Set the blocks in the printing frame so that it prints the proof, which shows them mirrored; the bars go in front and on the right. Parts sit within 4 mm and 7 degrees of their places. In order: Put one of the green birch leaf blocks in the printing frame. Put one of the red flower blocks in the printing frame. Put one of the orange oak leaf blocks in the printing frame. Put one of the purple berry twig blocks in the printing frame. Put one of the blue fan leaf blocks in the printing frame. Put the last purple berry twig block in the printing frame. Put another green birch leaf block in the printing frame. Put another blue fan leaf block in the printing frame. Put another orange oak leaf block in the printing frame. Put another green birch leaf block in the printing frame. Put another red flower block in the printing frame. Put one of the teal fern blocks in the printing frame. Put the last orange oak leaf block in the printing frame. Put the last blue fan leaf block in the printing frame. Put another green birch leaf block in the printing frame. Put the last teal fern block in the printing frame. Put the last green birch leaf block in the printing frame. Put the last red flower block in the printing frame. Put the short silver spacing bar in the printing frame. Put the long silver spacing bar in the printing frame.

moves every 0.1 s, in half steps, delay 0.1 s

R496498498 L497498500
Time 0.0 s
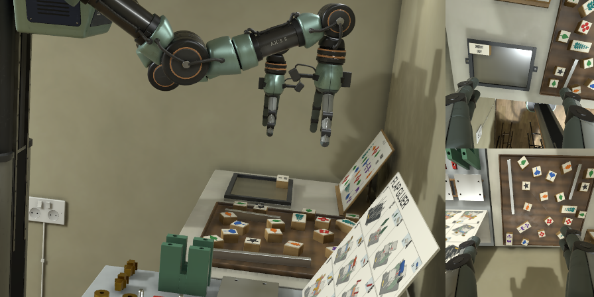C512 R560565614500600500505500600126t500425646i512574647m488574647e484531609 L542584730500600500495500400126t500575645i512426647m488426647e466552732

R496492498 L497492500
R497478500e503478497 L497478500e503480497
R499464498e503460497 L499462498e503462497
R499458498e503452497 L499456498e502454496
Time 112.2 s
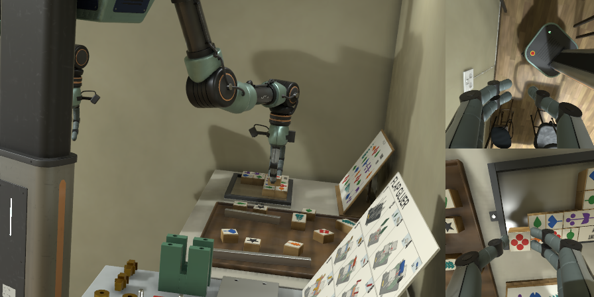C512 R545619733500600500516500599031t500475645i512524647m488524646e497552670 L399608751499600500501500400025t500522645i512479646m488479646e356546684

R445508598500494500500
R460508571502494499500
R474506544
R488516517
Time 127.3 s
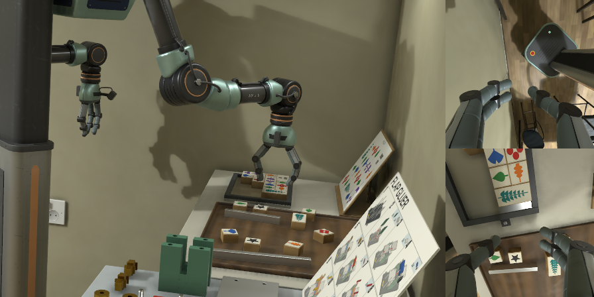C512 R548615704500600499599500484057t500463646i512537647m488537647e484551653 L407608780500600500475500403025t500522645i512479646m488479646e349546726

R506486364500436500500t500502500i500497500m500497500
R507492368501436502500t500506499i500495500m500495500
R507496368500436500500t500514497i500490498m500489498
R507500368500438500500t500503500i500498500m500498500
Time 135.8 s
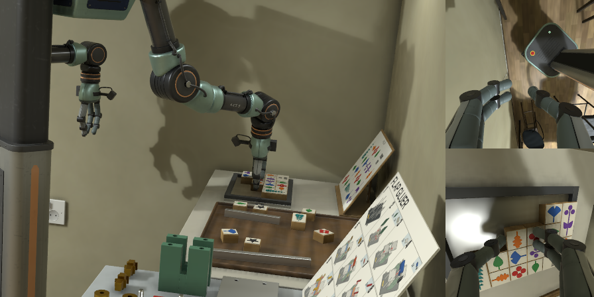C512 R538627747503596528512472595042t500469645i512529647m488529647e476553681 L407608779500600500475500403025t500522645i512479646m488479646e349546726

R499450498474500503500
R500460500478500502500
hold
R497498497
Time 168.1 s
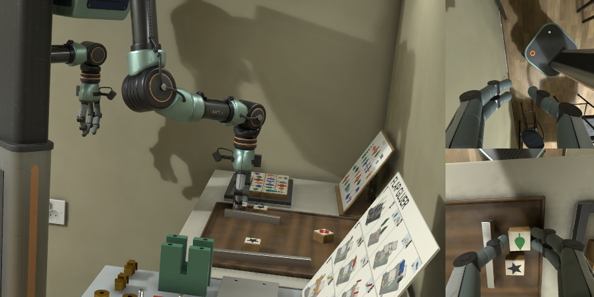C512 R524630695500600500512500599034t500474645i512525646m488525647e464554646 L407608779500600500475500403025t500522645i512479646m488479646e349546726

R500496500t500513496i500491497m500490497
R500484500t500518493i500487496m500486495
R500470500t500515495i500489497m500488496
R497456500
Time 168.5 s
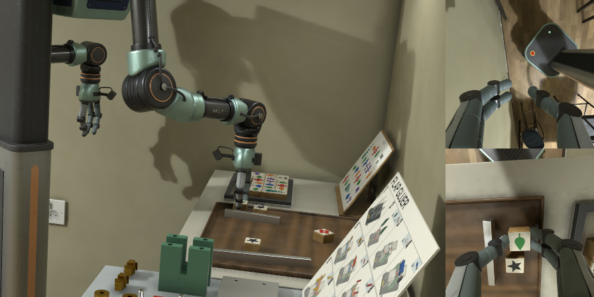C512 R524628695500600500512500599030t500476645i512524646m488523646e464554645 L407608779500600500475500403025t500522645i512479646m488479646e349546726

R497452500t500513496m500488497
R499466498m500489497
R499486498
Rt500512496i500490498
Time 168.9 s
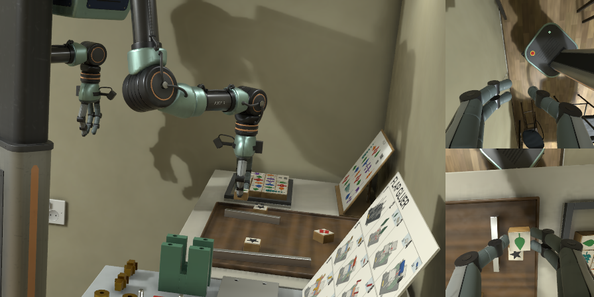C512 R524621695500600500512500599030t500476645i512523646m488523646e465553642 L407608779500600500475500403025t500522645i512479646m488479646e349546726

hold
Ri500491498
Rt500512497m500490498
R499496511t500511497
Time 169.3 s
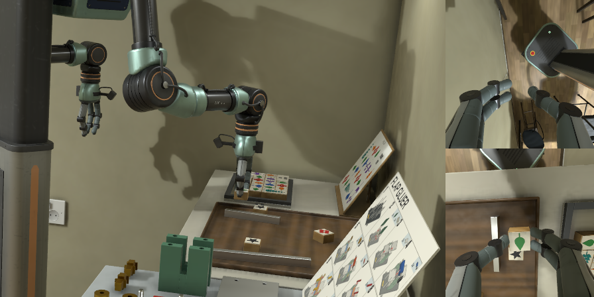C512 R524621695500600500512500599031t500476645i512524646m488523646e465553642 L407608779500600500475500403025t500522645i512479646m488479646e349546726

R501490530
R501486556t500510497i500492498m500491497
R503484580i500493498m500492497
R503488596t500509498m500492498
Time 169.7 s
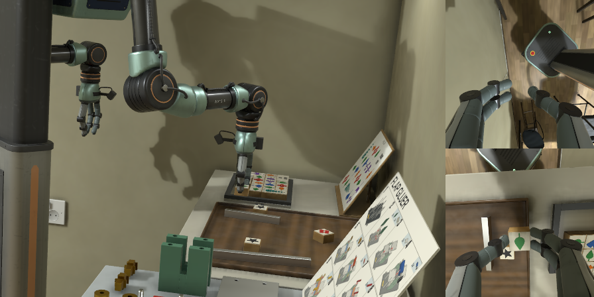C512 R525619705500600500512500599031t500476645i512523646m488523647e465556653 L407608779500600500475500403025t500522645i512479646m488479646e349546726

R502494598m500493498
R502502598
R502510598t500509497i500494498
R503512580t500508497
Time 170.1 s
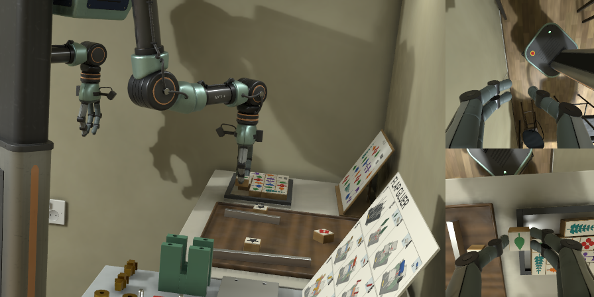C512 R525620725500600500512500599031t500475645i512523646m488523646e465557674 L407608780500600500475500403025t500522645i512479646m488479646e349546726

R501510553t500508498
R500514526i500494499
R500524510t500510497i500493498m500492498
R501532502
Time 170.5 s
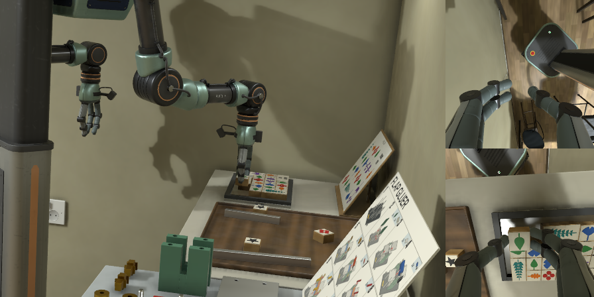C512 R526624733500600500512500599031t500475645i512524646m488523646e466555681 L407608780500600500475500403025t500522645i512479646m488479646e349546726

R503532497
R503524497t500509497
R502516499
R500508500t500505499i500497499m500496499
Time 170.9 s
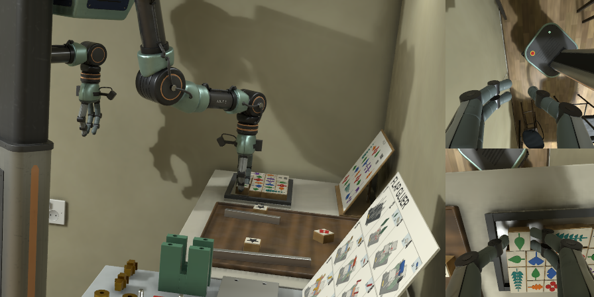C512 R527629733500600500512500599031t500475645i512523646m488523646e468555682 L407608780500600500475500403025t500522645i512479646m488479646e349546726

R499504498t500500501i500500501m500500501
R497500497503500500500t500499500i500501500m500502500
R497498497504500499500t500498500i500503500m500503500
R496496495514500499500t500496499i500504499m500504499
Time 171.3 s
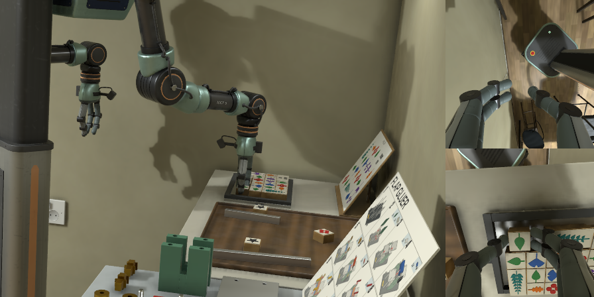C512 R527630733500600501512499599035t500473646i512525646m488525647e468555681 L407608780500600500475500403025t500522645i512479646m488479646e349546726

R496494495526500497500i500503500
R495492494535500495500t500498500m500503500
R495490494537500495500t500499500i500501500
R498492501530500496500i500501500
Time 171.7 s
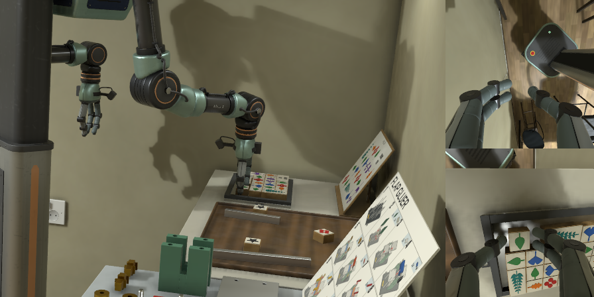C512 R526628733503597522511478597041t500470645i512528646m488529646e464557670 L407608779500600500475500403025t500522645i512479646m488479646e349546726

R505496519516500497500
R510498531
R510498535
R509498527
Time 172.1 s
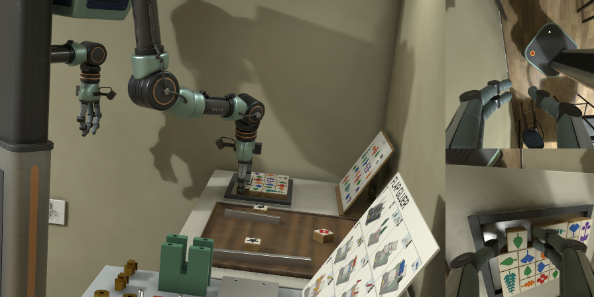C512 R527628737504596529511471595042t500470645i512529646m488529647e465557669 L407608779500600500475500403025t500522645i512479646m488479646e349546726

R505498516
R500496503
R499488496
R498474494493500501500
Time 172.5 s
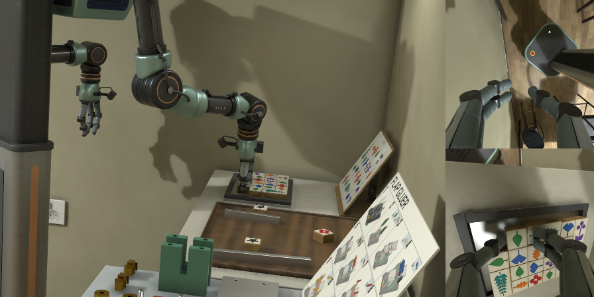C512 R528627739504596529511471595042t500470645i512529646m488529647e466557673 L407608779500600500475500403025t500522645i512479646m488479646e349546726

R499456496478500502500
R499454498474500503500
R500472500
hold
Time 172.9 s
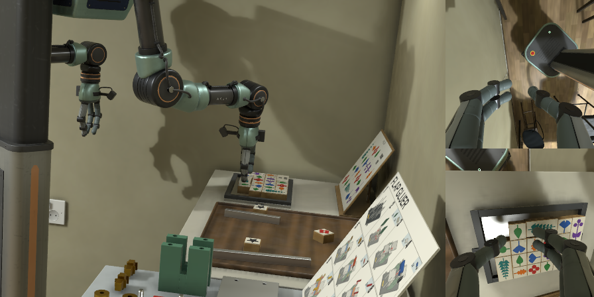C512 R528620739502599517512483598042t500470645i512529646m488529647e467556677 L407608780500600500475500403025t500522645i512479646m488479646e349546726

hold
R497498497
R504496486500504500500t500498500i500503500m500502500
R515492467498510501500
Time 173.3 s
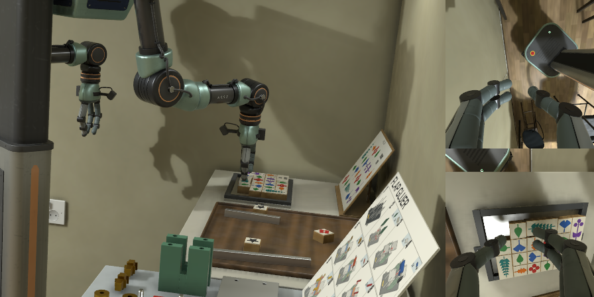C512 R529620738502599516512484598043t500469645i512529646m488529647e467556677 L407608779500600500475500403025t500522645i512479646m488479646e349546726

R529484438496516501500
R545478410496524501500
R553478393496528501500
R555482386496530501500
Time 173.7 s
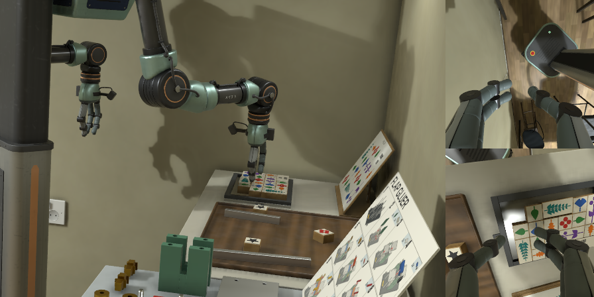C512 R537617722503599513527487595046t500468645i512531646m488531647e473555664 L407608780500600500475500403025t500522645i512479646m488479646e349546726

R556484388494530502500
R556488388494530502500
R557490389494530502500
R554494389494530502500
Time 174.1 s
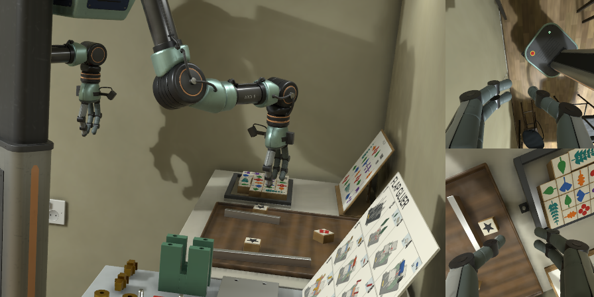C512 R549614699504600508547491588046t500468645i512531646m488531647e484549646 L407608779500600500475500403025t500522645i512479646m488479646e349546726

R553498390495528504500
R554502389495530504500
R554506389495530504500
R554508392494530502500
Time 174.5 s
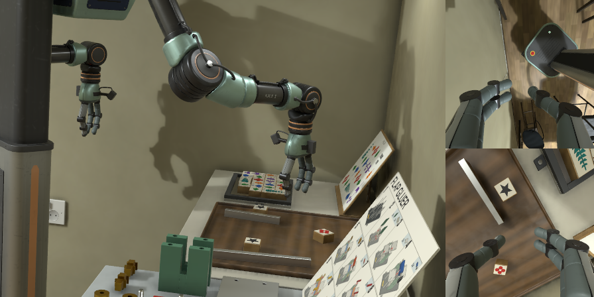C512 R560615676502600504565496576046t500468645i512531646m488531647e492541634 L407608779500600500475500403025t500522645i512479646m488479646e349546726

R556510391494528502500
R554514395495528504500
R545514412497524503500
R529510441498516501500
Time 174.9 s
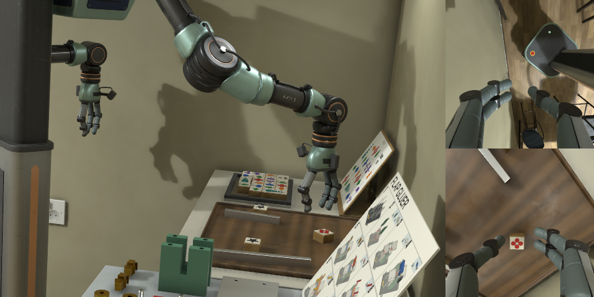C512 R572618655500600501578500562046t500468645i512531646m488531647e499534632 L407608779500600500475500403025t500522645i512479646m488479646e349546726

R512504470497508500500
R503498487
R499496498
hold
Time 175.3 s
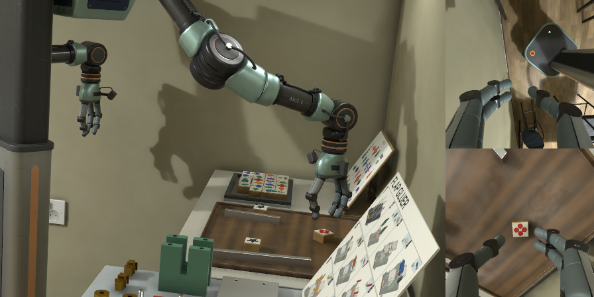C512 R574619651500600500581500559046t500468645i512531646m488531647e501533633 L407608779500600500475500403025t500522645i512479646m488479646e349546726

hold
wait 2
R497496503
hold
R497498503
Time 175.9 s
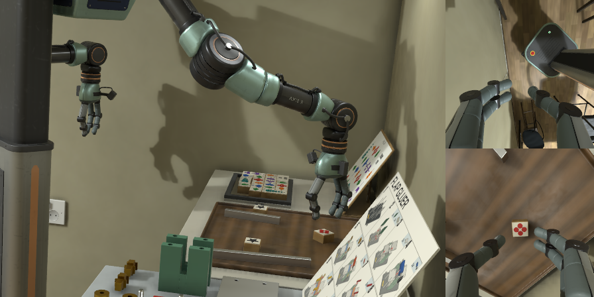C512 R574619651500600500581500559046t500468645i512531646m488531647e501534633 L407608779499600500475500403025t500522645i512479646m488479646e349546726

hold
hold
R498522501
R497546503
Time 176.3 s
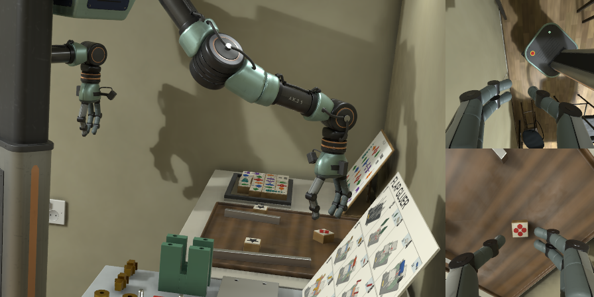C512 R574619651500600499581500559046t500468645i512531646m488531647e501534634 L407608779500600500475500403025t500522645i512479646m488479646e349546726

R495552504
R498538501t500503500i500496500m500496500
R498524501t500504500m500495500
R497510500t500504500i500496500m500495500
